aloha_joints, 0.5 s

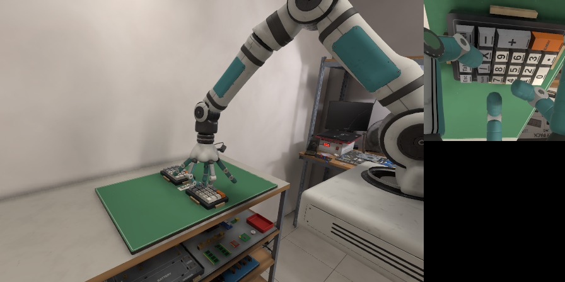R joints -17 35 105 9 43 -125, 541 180 58, -8 8 -99, -71 70 12, 41, tips 0 -32 136, 109 -36 132, 16 21 132, -16 22 133, -113 -37 129. Torso joints 698. Base. Camera -27 583 415, 76 -58 -27, -60 -80 4
[-0.305, 0.606, 1.836, 0.153, 0.755, -2.174, 0.26, 0.000, -0.032, 0.136, 0.109, -0.036, 0.132, 0.016, 0.021, 0.132, -0.016, 0.022, 0.133, -0.113, -0.037, 0.129, 0.698, 0.000, 0.000, 0.000]

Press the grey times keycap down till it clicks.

[-0.325, 0.518, 1.778, 0.025, 0.848, -2.055, 0.28, 0.000, -0.030, 0.133, 0.113, -0.037, 0.128, 0.017, 0.024, 0.132, -0.017, 0.024, 0.133, -0.113, -0.037, 0.130, 0.698, 0.000, 0.000, 0.000]
